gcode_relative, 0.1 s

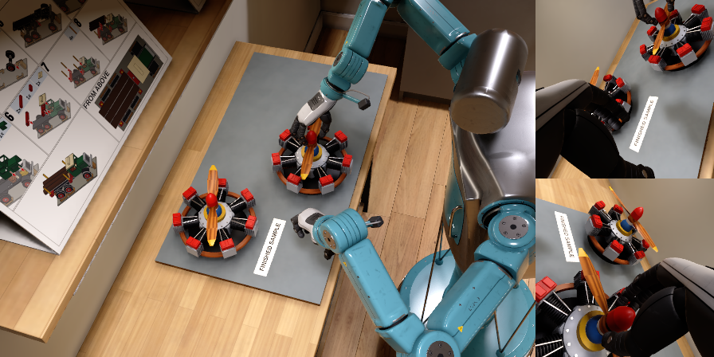R 500 -144 164, 0 -1 -100, 92 38 -1, 34, tips 15 23 124, 21 72 126, 4 72 126. L 496 201 215, 0 1 -100, -62 78 1, 63, tips 15 -8 124, 21 -86 125, 4 -86 126. Base. Camera 491 908 1427, 8 -59 -81, -100 -3 -7

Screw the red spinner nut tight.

T1 G91 G1 X0.3 Y-0.3 Z0.2 A0.0 B-0.2 C9.2 S35.3
T2 G91 G1 X0.0 Y0.0 Z0.0 A0.0 B0.0 C0.0 S63.0
